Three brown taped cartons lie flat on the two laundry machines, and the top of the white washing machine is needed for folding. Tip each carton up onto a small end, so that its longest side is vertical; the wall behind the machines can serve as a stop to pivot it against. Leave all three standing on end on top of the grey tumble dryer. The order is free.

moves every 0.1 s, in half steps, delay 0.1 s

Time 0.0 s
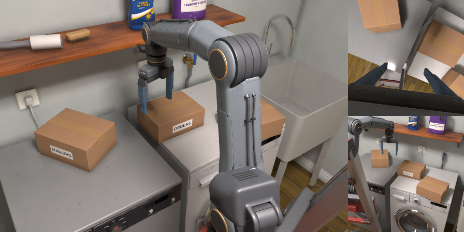C535 R486663499500600500565500576128e534571407

hold
R500496500
R501488498e501490498
R501478498e503476499
R501466498e503466499
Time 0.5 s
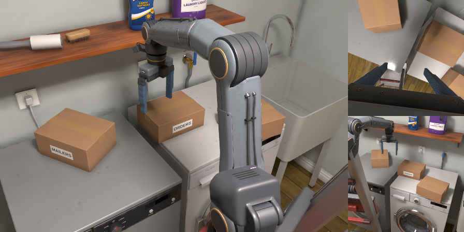C535 R487661499500600500565500576128e534570407

R500458500e504462500
R501450498e506460499
R500450500e504460500
R500454500e504460500
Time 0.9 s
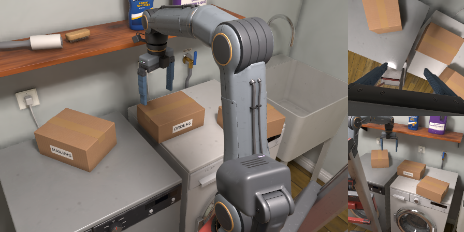C535 R487651498500600500565500576128e535562407

R500458500e504460500
R500458500e504460500
R500458500e503462502
R500460500e504462500
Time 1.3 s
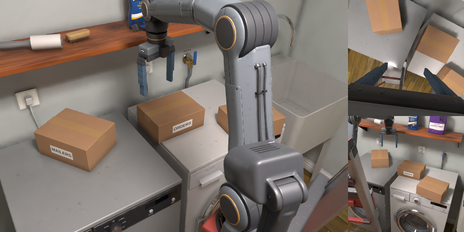C535 R487641498500600500565500576128e536554407

R500460500e504462500
R500458500e504462500
R500460500e503462502
R500458500e503462502
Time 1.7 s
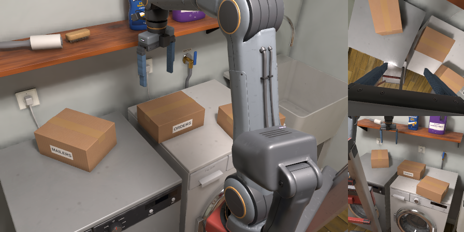C535 R487632498500600500565500576128e537545407

R500458500e503462502
R500458500e503462502
R499460502e503462502
R499458502e502462501
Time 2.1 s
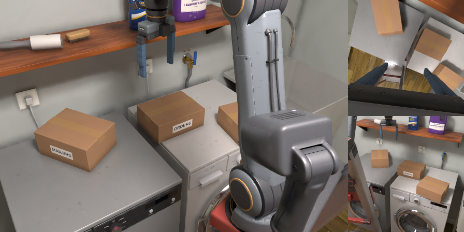C535 R487623498500600500565500576128e537537407

R499460502e502462501
R500462500e502462501
R497470501e501464503
R497480501e501474503
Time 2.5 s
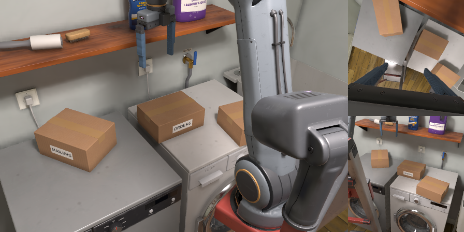C535 R487615499500600500565500576128e538529408

R499492502
hold
hold
hold
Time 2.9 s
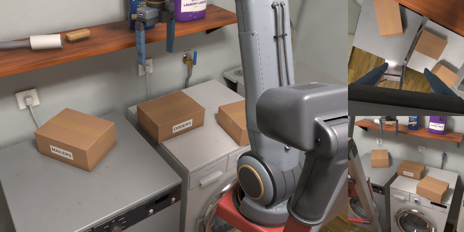C535 R486614499500600500565500576128e538526408

R492512490497502508460
R481530481493502515460
R470548469489504521460
R460562462486506529500
R455570459485510533500
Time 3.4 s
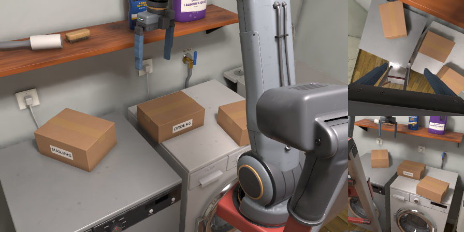C535 R483620495490599495566510574128e539526408

R452572464485514533460
R444574469485516531460
R439574477486518529460
R433574485484520528460
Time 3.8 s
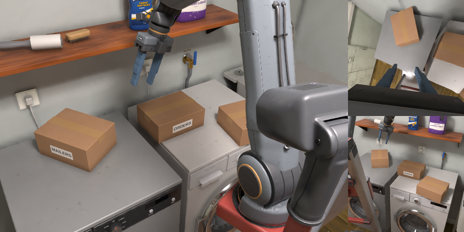C535 R472635487467593486568534566052e539526411

R429572495485522526467
R423574505486526525500
R419572512486528522500
R416566519488528518500
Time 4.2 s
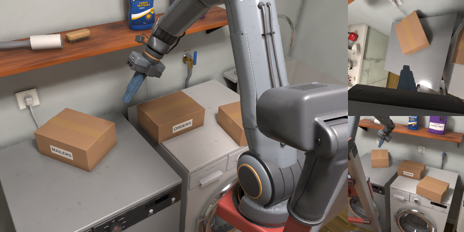C535 R457651485448584484569553549000e534531420

R414564526489526517500
R413562532489528514500
R414560537490528512500
R413558539490528508500
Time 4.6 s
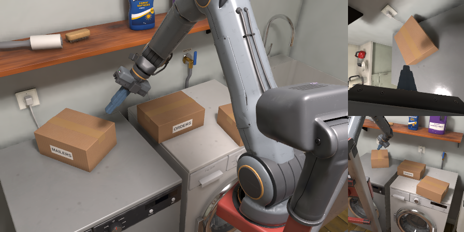C535 R439666490436575488570565529000e524541432

R415556540491528506500
R416554541491528506500
R421554537492526505500
R440554530493518503500
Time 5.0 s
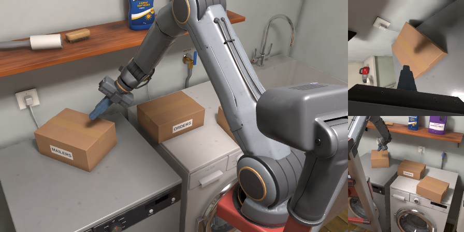C535 R421678499431572496571570509000e513553440

R459550519496512502500
R481542511
R493528503
R499514502
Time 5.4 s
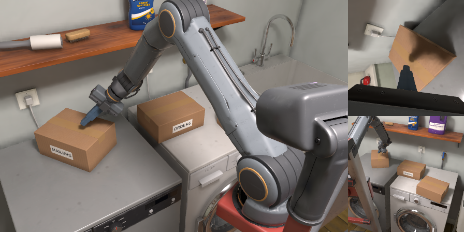C535 R412689503430571500571570500000e506563444

hold
hold
hold
R500504500
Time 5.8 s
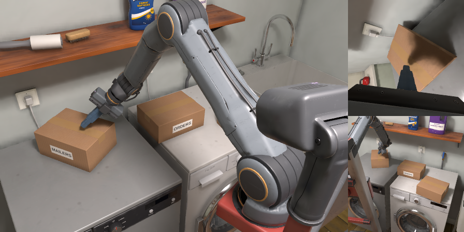C535 R412691503429571500571571500000e505564445

R500508500
R500514500
R500518500
R501520503
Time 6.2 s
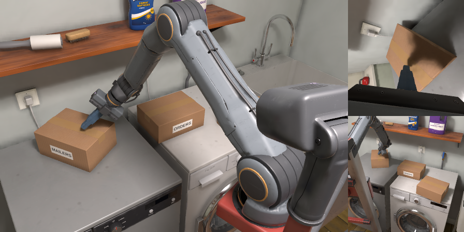C535 R412693503429571500571571500000e505565446

R501518503
R503516499
R505514496
R513508492
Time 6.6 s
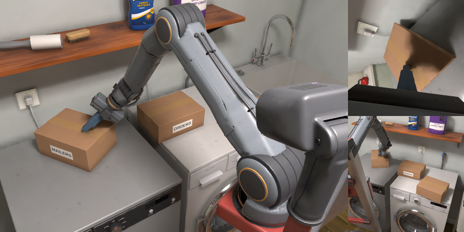C535 R412697503429571500571571500000e504567447

R523506486
R525506483
R520506484
R511506490
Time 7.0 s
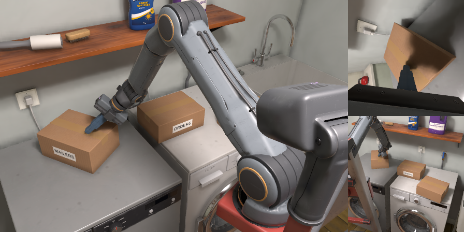C535 R416697501429570500570571500000e505565447

hold
hold
R509506494500500500500
R519508489
R538508475500500504500
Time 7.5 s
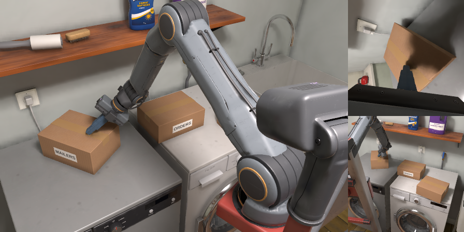C535 R417697500429570500570571500000e506564446

R552508464499500509500
R565508454501500510500
R569508449500500512500
R574508445500500512500
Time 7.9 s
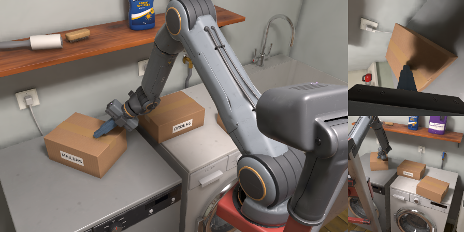C535 R427697494424565501565576500000e511561447

R574508448500500512500
R571508449500500512500
R571508449500498512500
R571508449500498512500
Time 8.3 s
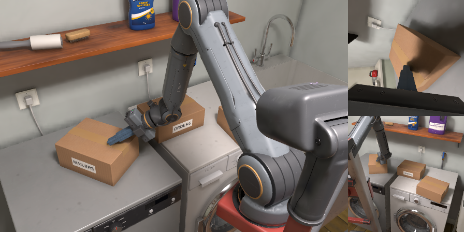C535 R442697483417556501556583500000e519558449

R570508450498500511500
R573508447499500509500
R573508447501500510500
R573508447500500512500
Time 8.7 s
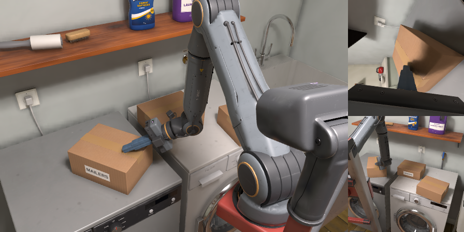C535 R458697473412547501547588500000e527559454

R573508450498498511500
R571508449499498509500
R569508449499500509500
R560508455500500507500
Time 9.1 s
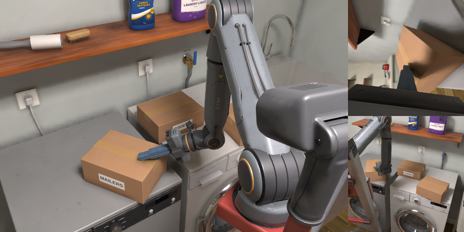C535 R473696462407537501537593500000e540565461

R549508465500500504500
R536508473
R521508485
R508508491499498497500
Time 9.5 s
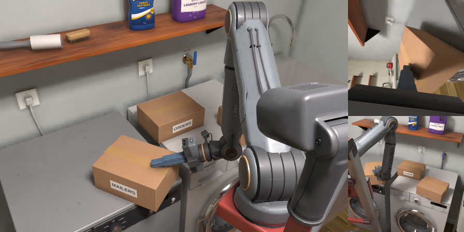C535 R484696455405531501531595500000e551569466

hold
R501508498
hold
R501506498
R505498496
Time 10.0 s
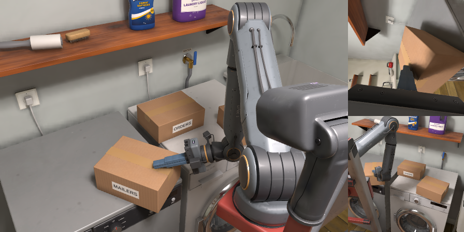C535 R485697454405531501531595500000e553570466

R509488494499500497500
R523478484501498503500
R539474473499494509500
R562478459498492518500
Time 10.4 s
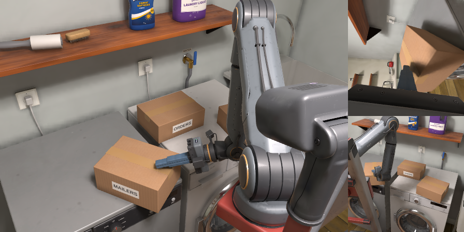C535 R489693451404530500530596500000e555568465

R573488450498490525540
R568504454498490525540
R554520461499490523540
R530544476500492519540
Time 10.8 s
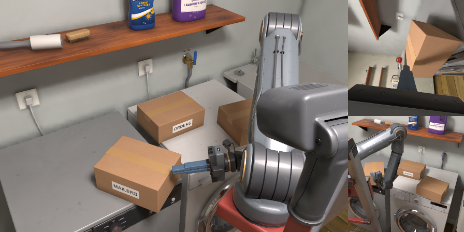C535 R503692442401514494514599500000e577577468

R510566492499494513540
R494574501498494511540
R493574503499494509540
R492560505500496507540
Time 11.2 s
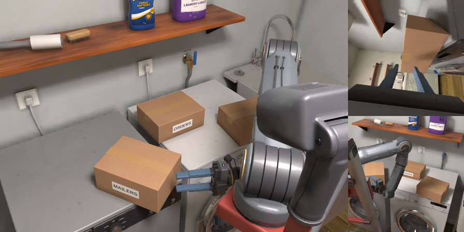C535 R505706440401502489502600500063e584600474

R496542502500500504540
R499524502500500500535
hold
hold
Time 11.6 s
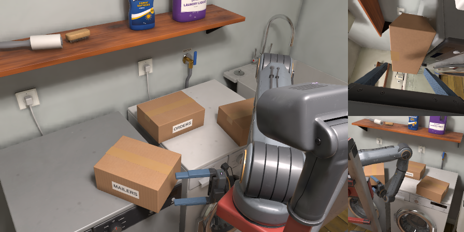C535 R504714441401500488500600500128e582612477

hold
R492500502500502500500
R482500505500504500500
R471500508500506500500
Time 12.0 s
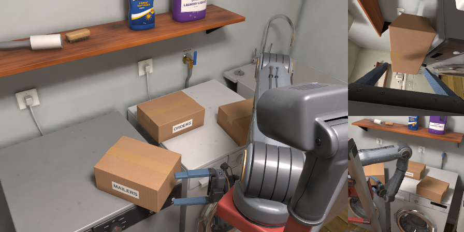C535 R503714441401500489500600500128e582612477

R465498510500510500500
R460500510500510500500
R459500509500510500500
R459500512500510500500
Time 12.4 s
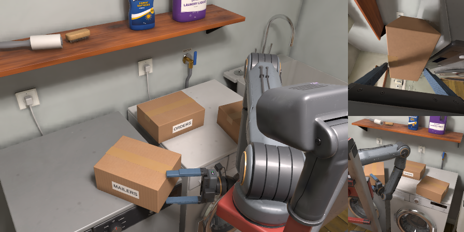C535 R495714443400500495500600500128e573613479

R462500511500510500500
R470500509500508500500
R478500505500506500500
R489500502
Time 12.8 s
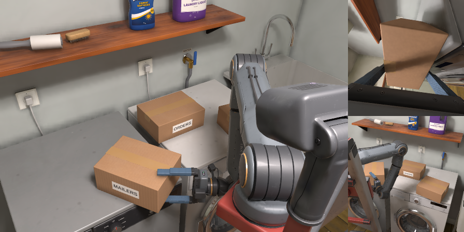C535 R488714445400500501500600500128e562614481

hold
hold
R500500500500500500487
hold
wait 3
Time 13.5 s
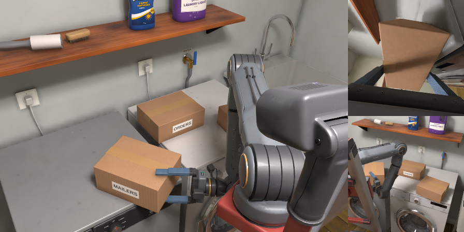C535 R487714445400500502500600500128e560615481

hold
hold
R500498500500500500494
hold
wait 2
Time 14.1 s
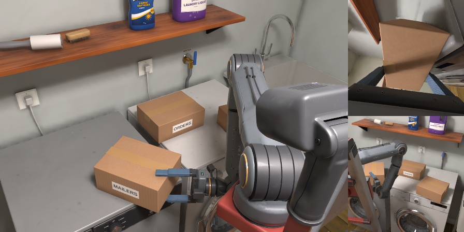C535 R487714445400500502500600500119e560615481

R494486501497500493500
R490468505493500486500
R482452510489500476500
R475440513486500470500
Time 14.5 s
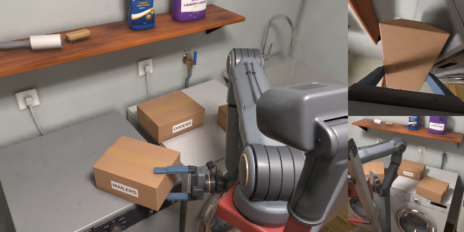C535 R486710446400506502506600497119e558607480

R467436514486500467500
R464436515486500467500
R460440517486500467500
R459442519486496467500
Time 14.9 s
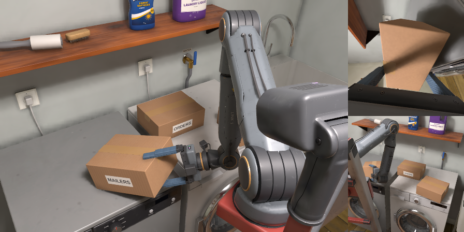C535 R480697449405530499530594486119e546572466

R459448519488490471500
R459452519491482473500
R458452521493476474500
R457454522494474477500
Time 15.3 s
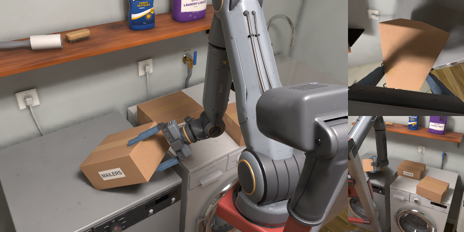C535 R471686453415552489553582480119e537545442

R454458520494474480500
R449460517498474482500
R445464512500474481500
R442468508500476481500
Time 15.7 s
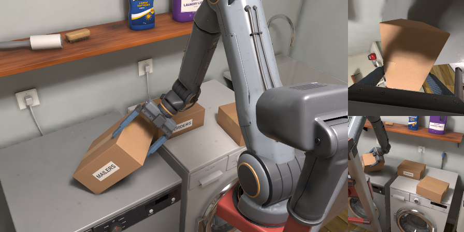C535 R461677456432567469572568489119e531538431

R440472504501476479500
R438472500501474479500
R435478494503474481500
R433482490504474479500
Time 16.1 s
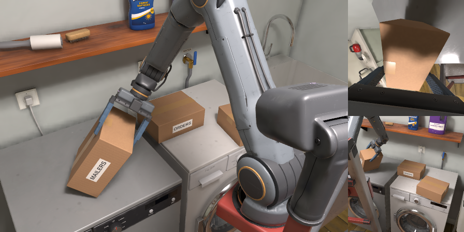C535 R449672457454578457585552504119e522539427

R433486483506474480500
R435488479506474480500
R434490474508474481500
R434494469508474481500
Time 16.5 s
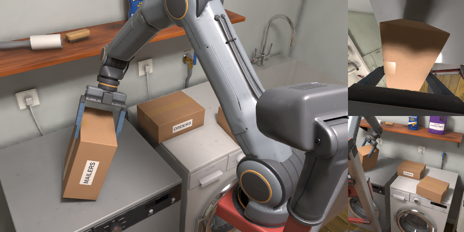C535 R435669453480586453591534524119e508545426

R436498463509474479500
R433500459511474479500
R435504453512476482500
R439506454512480482500
